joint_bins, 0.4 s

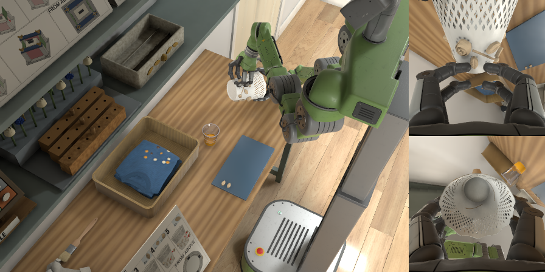R joints 50 -9 57 1 137 -135 145, 437 -247 162, 57 81 14, -53 49 -69, 112, tips 18 -64 147, 18 64 147, -18 64 147, -18 -62 147. L joints -49 28 52 17 25 -126 56, 493 -159 229, 20 28 -94, -81 58 0, 19, tips 18 18 131, 18 -17 130, -18 -18 130, -18 18 130. Torso joints 822. Base. Camera -22 1138 1606, 28 -55 -78, -87 -49 3

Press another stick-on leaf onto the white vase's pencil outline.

128 127 129 128 128 128 128 196 128 128 128 128 128 128 128 128 128 128 128 128 136 102 167 125 145 105 144 39 128 128 128 128 127 128 128 128 128 128 128 128 128 128 128 128
